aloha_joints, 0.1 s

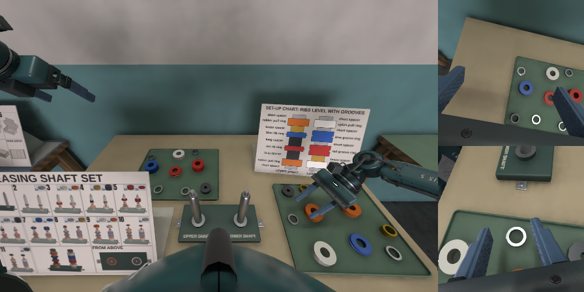R joints 61 77 -84 102 -51 71 -101, 338 -275 911, -24 69 -68, 94 33 0, 48. L joints 128 78 -104 105 -93 77 28, 502 409 1197, 61 0 -79, 0 -100 0, 110. Torso joints 427. Base. Head 0 41. Camera 113 0 1362, 75 0 -66, 0 -100 0
[2.242, 1.353, -1.816, 1.831, -1.631, 1.342, 0.481, 1.00, 1.068, 1.339, -1.468, 1.775, -0.897, 1.244, -1.755, 0.44, 0.427, 0.000, 0.000, 0.000, -0.001, 0.721]

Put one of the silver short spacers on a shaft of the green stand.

[2.242, 1.352, -1.816, 1.831, -1.631, 1.342, 0.481, 1.00, 1.020, 1.302, -1.486, 1.762, -0.918, 1.181, -1.775, 0.44, 0.427, 0.000, 0.000, 0.000, -0.001, 0.721]
